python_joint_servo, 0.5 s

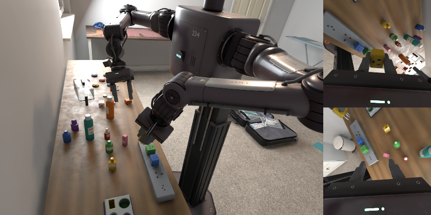R joints 80 80 -91 138 -55 7 -81, 329 -140 1033, 4 54 -84, 74 -58 -34, 58. L joints 101 65 -116 133 -48 3 5, 352 109 1013, 3 -47 -88, 49 -76 43, 31. Torso joints 821. Base. Camera 635 584 1480, -49 -70 -52, -85 52 11
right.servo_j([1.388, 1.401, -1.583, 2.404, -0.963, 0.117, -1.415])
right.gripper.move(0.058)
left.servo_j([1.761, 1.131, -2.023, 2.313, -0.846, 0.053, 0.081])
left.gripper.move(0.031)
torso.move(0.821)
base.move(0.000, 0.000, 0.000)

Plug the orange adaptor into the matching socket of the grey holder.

right.servo_j([1.322, 1.655, -1.605, 2.454, -1.045, 0.085, -1.056])
left.servo_j([1.740, 1.099, -2.092, 2.324, -1.010, -0.116, 0.492])
left.gripper.move(0.000)
